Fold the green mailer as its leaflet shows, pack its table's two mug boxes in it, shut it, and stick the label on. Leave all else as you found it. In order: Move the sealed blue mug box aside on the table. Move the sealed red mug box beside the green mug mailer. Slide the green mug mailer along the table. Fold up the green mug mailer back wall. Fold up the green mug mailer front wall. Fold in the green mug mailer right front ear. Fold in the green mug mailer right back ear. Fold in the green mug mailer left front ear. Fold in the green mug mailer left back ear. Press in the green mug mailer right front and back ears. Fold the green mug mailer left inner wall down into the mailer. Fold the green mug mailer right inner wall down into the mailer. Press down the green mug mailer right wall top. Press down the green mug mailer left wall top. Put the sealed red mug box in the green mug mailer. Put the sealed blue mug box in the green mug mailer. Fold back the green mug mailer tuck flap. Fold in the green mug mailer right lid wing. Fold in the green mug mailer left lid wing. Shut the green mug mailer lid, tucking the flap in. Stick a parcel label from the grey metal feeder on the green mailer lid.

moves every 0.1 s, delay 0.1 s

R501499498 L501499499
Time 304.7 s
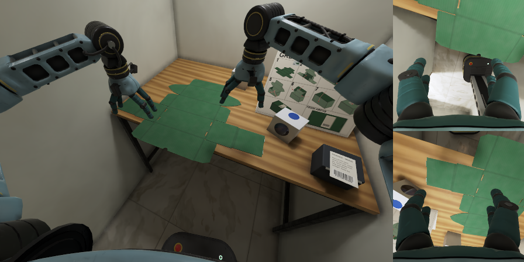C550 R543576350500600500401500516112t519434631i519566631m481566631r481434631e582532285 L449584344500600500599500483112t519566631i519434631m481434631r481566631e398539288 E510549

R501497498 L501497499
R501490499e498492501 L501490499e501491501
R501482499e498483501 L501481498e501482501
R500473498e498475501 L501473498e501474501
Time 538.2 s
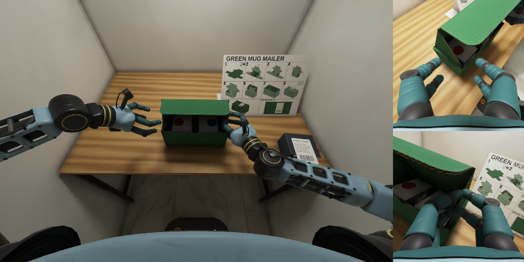C555 R535604337465519591588475540000t519498629i519512632m481503629r481487633e621580252 L462594330555571543560502420060t519538631i519462631m481462632r481539631e379555253 E500554

Rt500501499i500487495m500497498r500512494 L505468514491523513500
Rt500507496i500478490m500489494r500521490 L510469515491522512500
Rt500511494i500472486m500483490r500526485 L518474516489521510500e534496557
Ri500473486r500526486 L529480517486518508500e543492560
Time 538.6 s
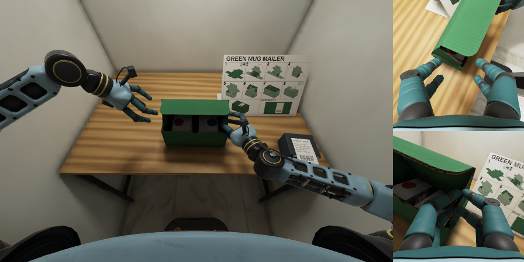C555 R535604337465519591588474540000t519499628i519512632m481502628r481488632e621580252 L463584335553583519535499406060t519538631i519462631m481462632r481539631e388555270 E500554

Rt500502500i500481492m500493497r500518492 L538485517484516507500
Rt500495503i500491497m500502501r500509497 L544487516483514506500
Rt500495502 L547489516483514505500
Ri500491497r500509496 L548490516483513504500
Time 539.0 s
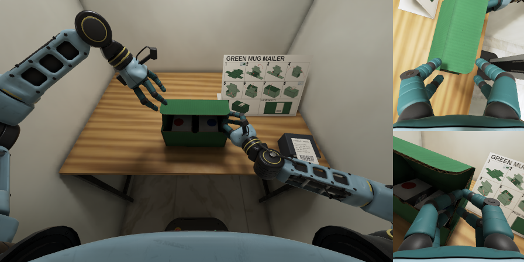C555 R535604337465519591588475540000t519499629i519512632m481503629r481487633e621580252 L476578340547588491516482403060t519538631i519462631m481462632r481539631e407552290 E500554

Rt500500499i500487496m500497499r500513495 L547491517483513504500
Rt500507497i500479490m500489494r500521490 L546491516484512504500
Rt500511495i500473486m500483491r500527486 L541495513486510503500
Ri500473486m500484491 L531505506492506502500
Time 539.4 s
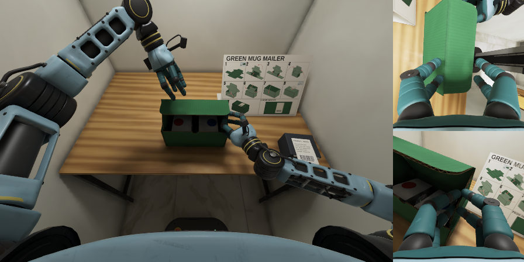C555 R535604337465520591588475540000t519498628i519512632m481503629r481488633e621580252 L491575345540586468503464407060t519538631i519462631m481462632r481539631e429547300 E500554

Rt500503499i500480491m500492496r500520490 L521515502
Rt500496502i500491497m500501501r500510496 L513520500
Rt500495502i500492497m500503501r500509496 L512521500
Ri500492497 L512522499
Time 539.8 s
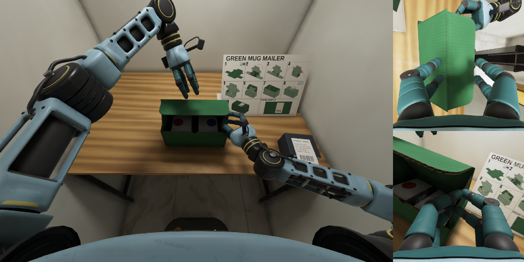C555 R534604337464520591588475540000t519499629i519512632m481502629r481487633e621580252 L500579347537584460499457410060t519538631i519462631m481462632r481539631e447546301 E500554

Rt500499500i500490496m500499499r500511495 L512519499
R500502502t500505497i500481492m500490495r500519491 L507512499
Rt500511494i500474486m500483490r500527485
Ri500473486m500484491r500527486
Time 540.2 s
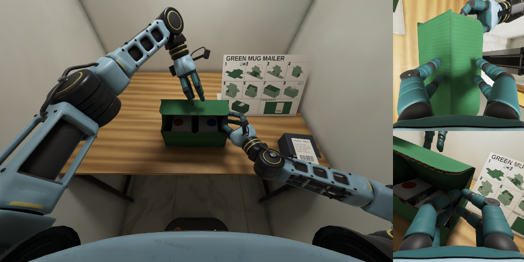C555 R534604337464520591588475540000t519498628i519512632m481502628r481487633e621580252 L504585347537584460499457410060t519538631i519462631m481462632r481539631e449548301 E500554

Rt500506497i500476488m500487493r500525487
Rt500499500i500486494m500497498r500516493
Rt500495502i500492497m500503501r500509496
Rt500495502i500493497
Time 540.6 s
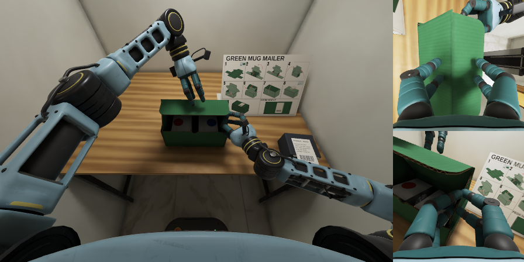C555 R534604337464519591588475540000t519499627i519511632m481502628r481487633e621580252 L504585347537584460499458409060t519538631i519462631m481462632r481539631e449548301 E500554

L497500499
Rt500502500i500486495m500495498r500515494
Rt500509496i500477490m500487493r500523489
Rt500511495i500474487m500483491r500527486 L498500499
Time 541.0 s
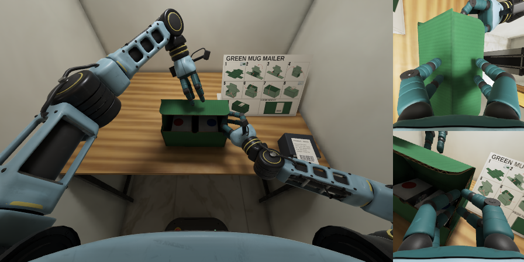C555 R534604337464520591588475540000t519497629i519512632m481503628r481487632e621580252 L504585347537584460499458409060t519538631i519462631m481462632r481539631e448548301 E500554

Rt500509495i500473487m500485491
Rt500503499i500481492m500492496r500520491
Rt500497501i500488495m500499499r500513494 L498500499
Rt500493502i500492497m500503501r500509496 L497501499501500500500
Rt500485503i500503499m500512503r500500498 L496501498502500500500
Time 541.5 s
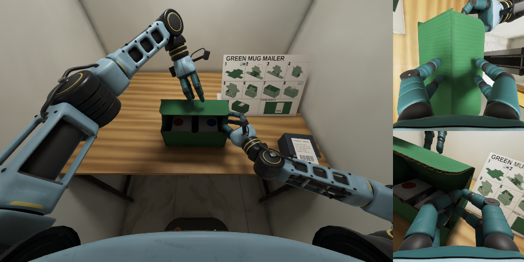C555 R534604337464519591588475540000t519498628i519512632m481502628r481487633e621580252 L504585347537584460499458409060t519538631i519462631m481462632r481539631e448548301 E500554

Rt500480503i500511500m500519503r500492499 L495502498503501500500
Rt500483501i500512499m500519502r500490498 L495502497504501500500
Rt500490500i500512500m500513501r500490499 L496502497504501500500
Rr500494500 L496502496504500500500
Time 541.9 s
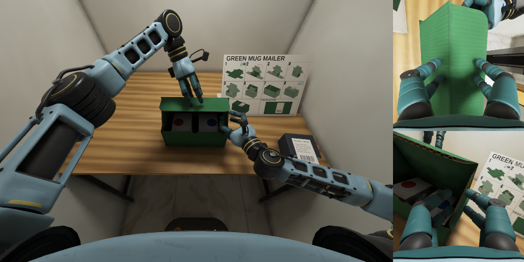C555 R535605337464520591588474540028t519478631i519522631m481521631r481479631e621580252 L503586346536586464498462408060t519538631i519462631m481462632r481539631e444550301 E500554

R499498494494498502500t500499500i500501500r500498500 L497503496504500499500r500499501e487502500
R498495486486496505500 L497504496e490501500
R497493480479495507500 L498504497503500500500m500500499
R498493479477494507500 L499504497503500500500r500498500
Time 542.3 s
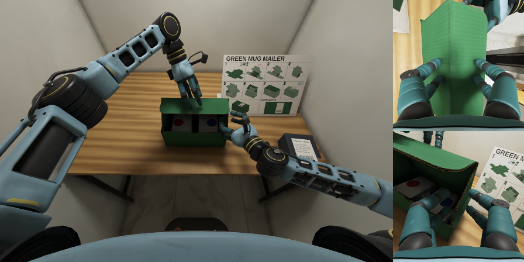C555 R534604335461528588587481545031t519477631i519524631m481523631r481477631e622578252 L502587346537587467498465406060t519538631i519462631m481462631r481539631e440550301 E500554

R503492482478492504500 L499504497503500500500
R509491486480490500500 L499505497503500500500
R515490491482487495500 L499507497506500500500m500501500
R520489495484486492500 L499510497511500499500
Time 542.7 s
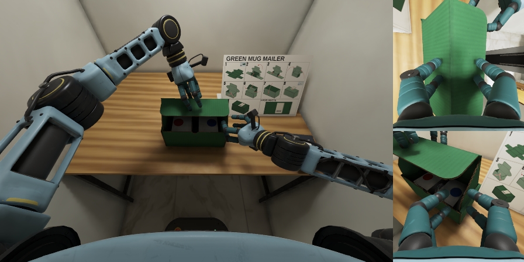C555 R536602328451550571582498558030t519477631i519524631m481523631r481477631e628563250 L502589346536589471498470405060t519538631i519462631m481461630r481539631e436552301 E500554

R523488498486484491500 L499514499515500499500
R524487499487484491500 L498518500516500499500r500497500
R517490500491487493500 L499521502514500499500
L499524504511500499500m500501501
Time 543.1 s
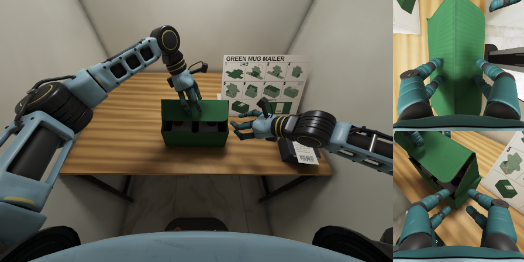C555 R544599327446564555571500570030t519477631i519523631m481523631r481477631e630555247 L502594346537592485498485401060t519538631i519462631m481462630r481539631e430554299 E500554

R502498500 L499523502511500499500m500501501r500496500
L499519497514500500500
R499499499 L498516492516500500500r500495500
L498513489518500499500e474505490
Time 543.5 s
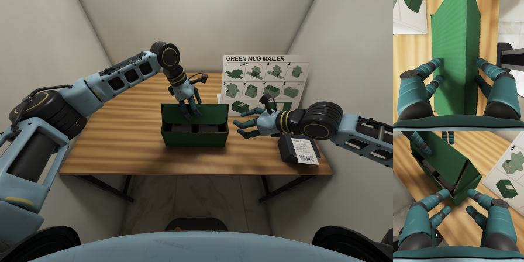C555 R545598327445567551568500573030t519477631i519523631m481523631r481477631e630554247 L502601346537593501498502400060t519538631i519462631m481461631r481540631e423558297 E500554

L499514489518500499500r500494500e476504490
L499515489517500499500
L499515491517500499500r500494500
L499515492517501499500
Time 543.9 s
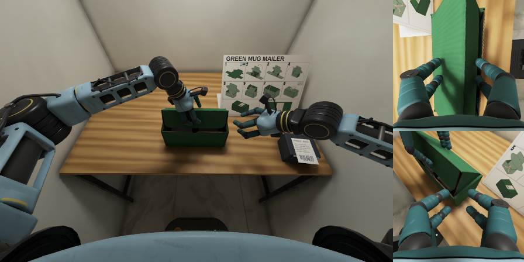C555 R545598328445567551568500573030t519477631i519523631m481523631r481477631e630554247 L502605344537591518498521402060t519538631i519462631m481461631r481539631e417559295 E500554

L499511494513501499500m500502500r500494500
L499507496r500493500
L499504496499500500500
L499503493493500500500m500504500
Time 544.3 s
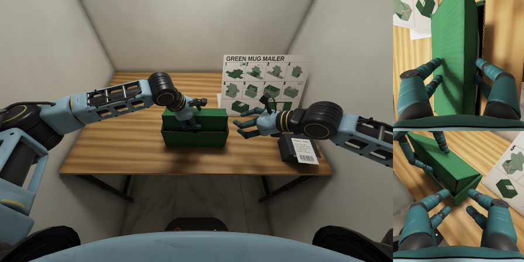C555 R545598328446567551568500573030t519477631i519523631m481523631r481477631e630554247 L502608342538588530498533406060t519538631i519462631m481459631r481538631e412561292 E500554

L499503492489500500500
L499504492488500500500m500508500
L499505494487500500500m500511500
L499505495487500500500m500513500
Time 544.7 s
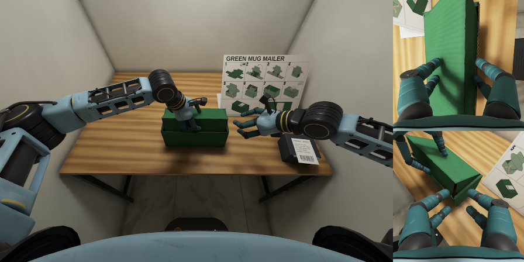C555 R545598327446567551568500573030t519477631i519523631m481523631r481477631e630554247 L502609339538590521498523403060t519538631i519462631m481454631r481536631e413561292 E500554

L499505496487500500500m500514500
L500505497487500500500m500516500r500499500
L499505498487500500500m500517499r500503500
L500505498486500500500m500518499r500504500
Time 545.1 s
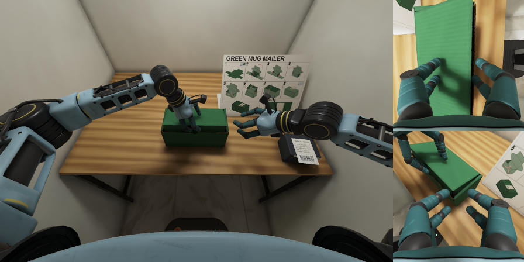C555 R545598327446567551568500573030t519477631i519523631m481523631r481477631e630554247 L502610338538592508498509400060t519538631i519462631m481456631r481534631e416562293 E500554

L499505498486500500500m500517499r500504500
L500505499486499500500m500512499
L500505500487499500500
L500505501487500500500m500504500
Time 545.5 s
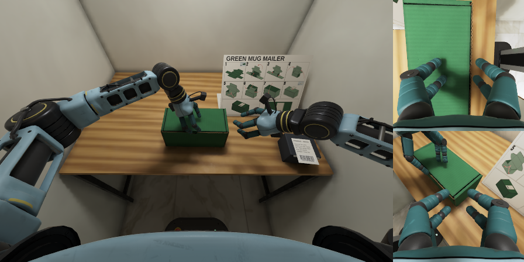C555 R545598327446567551568500573030t519477631i519523631m481523631r481477631e630554247 L502612338537592493498494400060t519538631i519462631m481470630r481537631e420563295 E500554

L498496500m500500501
L497485499498500500500m500497501
L496475498503500500500m500495501e493487500
L495470498506500500500m500492501e491484500
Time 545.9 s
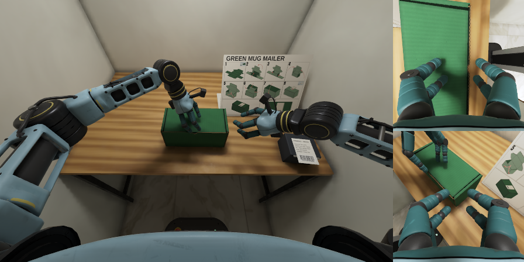C555 R545598327446567551568500573030t519477631i519523631m481523631r481477631e630554246 L502610338537592486498486401060t519538631i519462631m481471631r481538631e423563296 E500554

L496476497m500492501
L498487498m500494500
hold
hold
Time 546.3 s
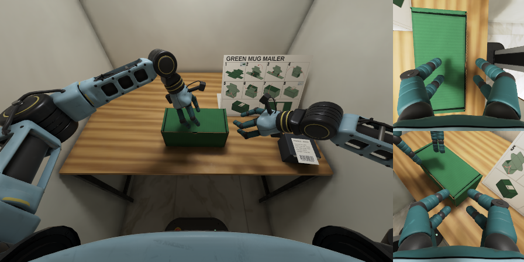C555 R545598327446567551568500573030t519477631i519523631m481523631r481477631e630554247 L501603338537592490498490400060t519538631i519462631m481463631r481538631e420558296 E500554

hold
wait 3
L500499499
hold
hold
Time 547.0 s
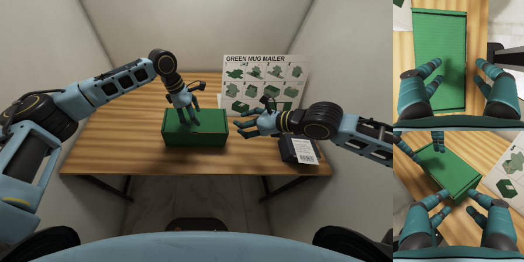C555 R545598327446567551568500573030t519477631i519523631m481523631r481477631e630554247 L501602338537592490498490401060t519538631i519462631m481462631r481538631e420558296 E500554

hold
B498500500
B490500500
B478500500
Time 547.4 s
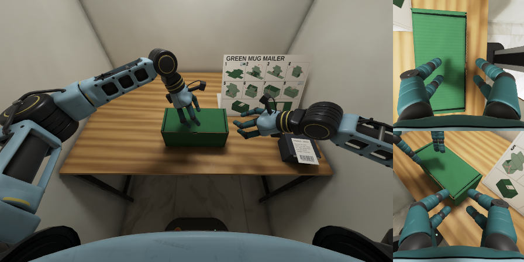C555 R545598327446567551568500573030t519477631i519523631m481523631r481477631e630554246 L501603338537592490498490401060t519538631i519462631m481462631r481538631e420558296 E500554

B465500500
L499497494 B454500500
B445500501
B439500501
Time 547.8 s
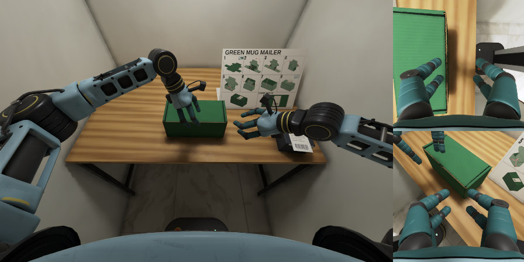C555 R545598326445567551568500573030t519477631i519523631m481523631r481477631e630553248 L501602337537592490498490401060t519538631i519462631m481462631r481538631e420558298 E500554

B437500501
B438501500
B441501500
B447500500
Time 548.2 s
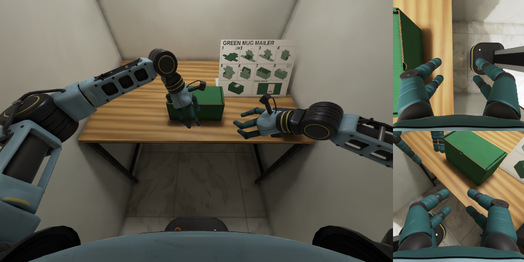C555 R545598328446567551568500573030t519477631i519523631m481523631r481477631e630554247 L501602338537592490498490400060t519538631i519462631m481462631r481538631e420558296 E500554

B456500501
B468500500
B480500500
hold
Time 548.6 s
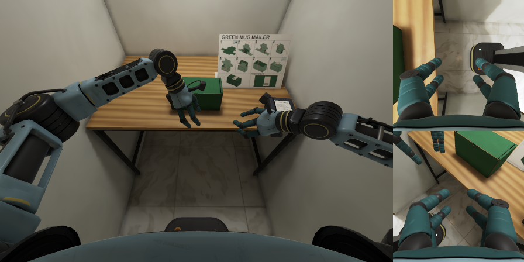C555 R545598328446567551568500573030t519477631i519523631m481523631r481477631e630554249 L501602339537592490498491400060t519538631i519462631m481462631r481538631e421559298 E500554

hold
R502501502501500498500 L497500504500500499500t500499500i500501500m500501500r500499500 B500500500
R516502504506500491500 L489498514502499493500t500495500i500505500m500505500r500495500
R532503505512500483500 L479494525504498487500
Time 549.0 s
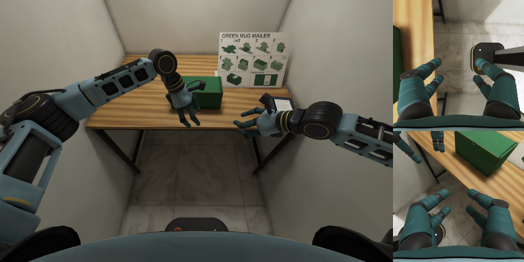C555 R547599328448567552568497573030t519477631i519523631m481523631r481477631e630554245 L500602339539591490498491400058t519537631i519463631m481463631r481537631e420559294 E500554

R544505508516500477500 L471493536505497483500t500495500i500505500m500505500r500495500
R548507512517501475500 L468494543505496481500t500495500i500505500m500505500r500495500
R549508514518501474500 L468495545505496481500t500495500i500505500m500505500r500495500
R549508514518501474500 L470495542506496482500t500495500i500505500m500505500r500495500
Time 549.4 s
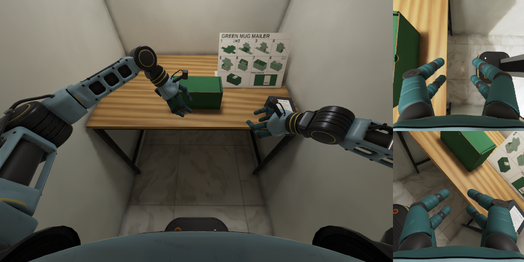C555 R563601333467568566563464569030t519477631i519523631m481523631r481477631e631550240 L491600354558581497500496400045t519530631i519469631m481469631r481531631e415563293 E500554

R550510512518501474500 L478496528505497487500t500495500i500505500m500505500r500495500
R550513512518501474500 L488497513t500495500i500506500m500505500r500495500
R550519512518501474500 Lt500494500i500506500m500505500r500495500
R550526512518501474500 Lt500494500i500506500m500505500r500495500
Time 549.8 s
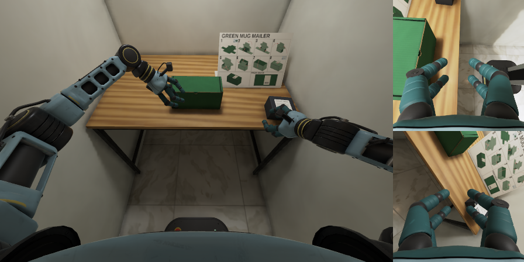C555 R581605338487559580547433557030t519477631i519523631m481523631r481477631e632548236 L485599361567574502502500400033t519524631i519475631m481474631r481526631e415564292 E500554

R550533513517501474500 L500500499500500500500t500494500i500506500m500505500r500495500
R550537513517501474500 Lt500494500i500506500m500505500r500495500
R549540513518500475500 Lt500494500i500506500m500505500r500495500
R547540515517500476500 Lt500494500i500506500m500505500r500495500
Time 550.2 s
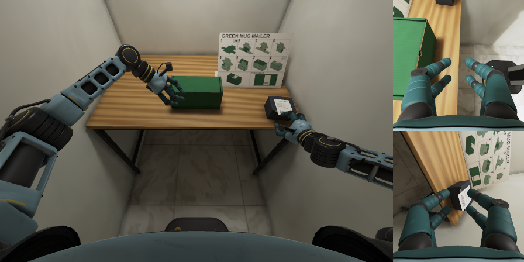C555 R600617343504542591523411540030t519477631i519523631m481523631r481477631e631552238 L485599361567574502502500400019t519517631i519481631m481480631r481520631e415565292 E500554

R540539523515500480500 Lt500494500i500506500m500505500r500495500
R531535531511500484500 Lt500494500i500506500m500505500r500495500
R518524525 Lt500494500i500506500m500505500r500495500
L499499499t500494500i500506500m500505500r500495500
